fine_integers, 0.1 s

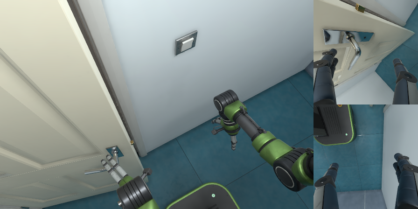R 363 -221 803, 0 0 -100, 100 0 0, 126, tips 0 -75 146, 12 74 147, -12 74 147. L 382 265 1020, 71 20 -67, -65 -19 -74, 126, tips 0 75 145, 12 -74 147, -12 -74 147. Camera 182 187 1920, 38 -17 -91, -47 -88 -3
36313,-22071,80275,22209,22208,18,12610,0,-7483,14560,1152,7361,14675,-1151,7361,14675,38222,26507,102005,-19228,14422,-6398,12610,0,7516,14544,1152,-7405,14655,-1151,-7405,14655

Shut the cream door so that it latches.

36689,-21976,80628,22132,22131,233,12610,0,-7483,14560,1151,7361,14675,-1152,7360,14675,40826,28582,101345,-18871,13886,-6595,12610,0,7518,14543,1152,-7410,14652,-1151,-7410,14652
